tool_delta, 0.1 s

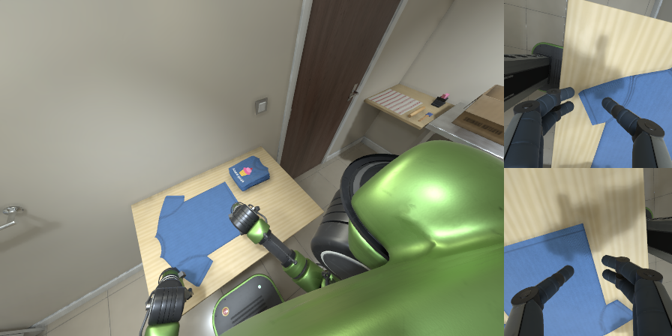R -50 771 285, 0 100 -1, 38 -1 -93, 40, tips 0 -29 145, 12 28 147, -12 28 147. L -262 781 53, 0 100 0, -63 0 78, 40, tips 0 29 146, 12 -28 147, -12 -28 147. Base. Camera 1737, 0 78 63, 100 0 0

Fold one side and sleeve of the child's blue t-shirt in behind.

R500501500500500500501t500500500i500501500m500501500 L500499500500500500501t500500500i500500500m500500500 B520468500
